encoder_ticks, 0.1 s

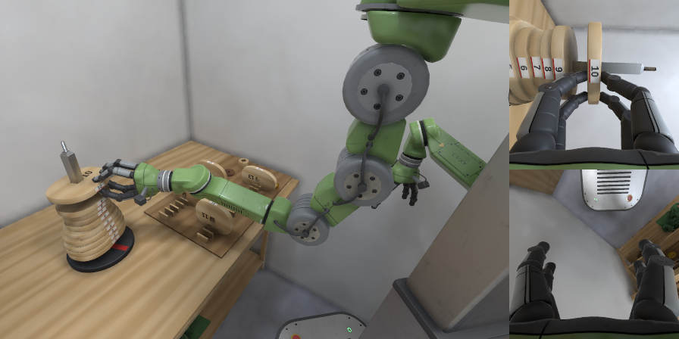R joints -17 -68 70 106 127 138 55, 260 -141 147, 0 0 -100, 0 100 0, 126, tips 18 -74 147, 18 74 147, -18 74 147, -18 -74 147. L joints 58 -7 20 85 -62 -30 -104, 309 749 246, 14 99 -3, 0 3 100, 12, tips 19 13 146, 18 -15 146, -18 -15 146, -18 14 146. Torso joints 743. Base. Camera -273 480 637, 82 -20 -53, -19 -98 8
1852,1279,2841,3252,3498,3619,2670,126,18,-74,147,18,74,147,-18,74,147,-18,-74,147,2703,1964,2278,3017,1341,1706,866,12,19,13,146,18,-15,146,-18,-15,146,-18,14,146,743,0,0,2048

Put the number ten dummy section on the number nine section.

1852,1279,2841,3252,3498,3619,2670,126,18,-74,147,18,74,147,-18,74,147,-18,-74,147,2703,1965,2277,3017,1338,1707,868,14,19,15,146,18,-16,146,-18,-16,146,-18,15,146,743,0,0,2048
